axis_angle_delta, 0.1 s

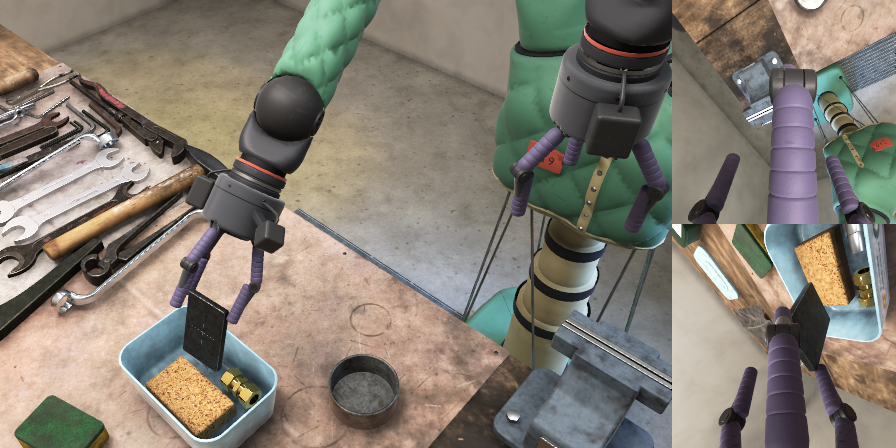R 816 -155 184, 72 8 -69, -68 -7 -73, 71. L 577 143 360, 0 0 -100, 0 -100 0, 102. Camera 1063 290 764, -53 -49 -69, -68 74 -1

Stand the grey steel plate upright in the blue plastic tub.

right position: 1.7 -0.5 -2.6; rotation: -0.05 0.82 -0.57 9.9; gripper: 6.1
left position: 0.0 0.0 0.0; rotation: 0.70 -0.71 -0.07 0.1
